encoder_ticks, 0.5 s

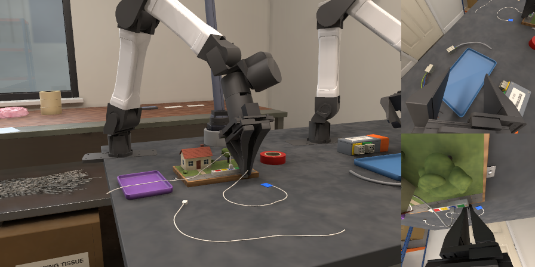R joints 48 16 112 28 109 35, 345 -31 20, 51 7 -86, -15 99 -1, 8. L joints -50 -1 131 53 37 66, 322 365 116, 60 -53 -60, -78 -55 -29, 75. Camera 976 -240 234, -96 18 -20, 18 98 -2
2595,2228,3321,2366,3292,2449,8,1476,2036,3534,2652,2470,2796,75

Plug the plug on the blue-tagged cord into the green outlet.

2567,2289,3215,2489,3228,2450,8,1476,2036,3534,2652,2470,2796,75
